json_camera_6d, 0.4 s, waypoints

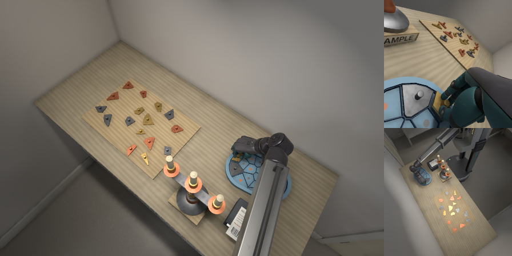R 207 122 992, -1 49 87, -88 -42 22, 8, tips 15 37 122, 24 62 123, 6 59 123, -9 30 72, -18 31 65. Base. Camera 971, 1 -49 -87
{"arm": {"position": [0.207, 0.122, 0.992], "rotation": [-0.474, 0.766, -0.433, -0.880, -0.418, 0.223], "gripper": 0.008, "thumb": [0.015, 0.037, 0.122], "index": [0.024, 0.062, 0.123], "middle": [0.006, 0.059, 0.123], "ring": [-0.009, 0.030, 0.072], "little": [-0.018, 0.031, 0.065]}, "base": [0.000, 0.000, 0.000]}

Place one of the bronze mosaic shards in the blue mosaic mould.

{"arm": {"position": [0.207, 0.128, 1.001], "rotation": [-0.475, 0.767, -0.432, -0.880, -0.419, 0.224], "gripper": 0.005, "thumb": [0.015, 0.039, 0.121], "index": [0.024, 0.062, 0.123], "middle": [0.006, 0.056, 0.122], "ring": [-0.009, 0.030, 0.071], "little": [-0.017, 0.031, 0.066]}, "base": [0.000, 0.000, 0.000]}
